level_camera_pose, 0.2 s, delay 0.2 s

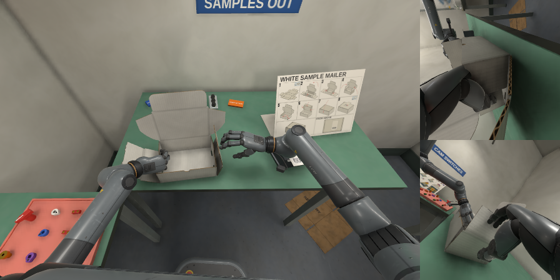R 78 539 392, -74 67 11, -66 -75 11, 67, tips 17 5 124, 27 89 125, 6 89 124, -16 89 121. L -210 606 404, -5 53 84, -100 -2 -4, 0, tips 17 -37 123, 24 -51 125, 6 -50 125, -13 -49 121. Base. Head 3 50. Camera 649, 0 77 64, 100 0 0
R519635348426567511434425511067t500500500i500500500m500500500r500500500 L447651351495553584400498496000t500500500i500500500m500500500r500500500 B500500500 E500500

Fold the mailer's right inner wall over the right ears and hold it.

R503639350435576497424435497067i500500499 L448654351496549587400497497000t503476490i499516493m500506497r500503499
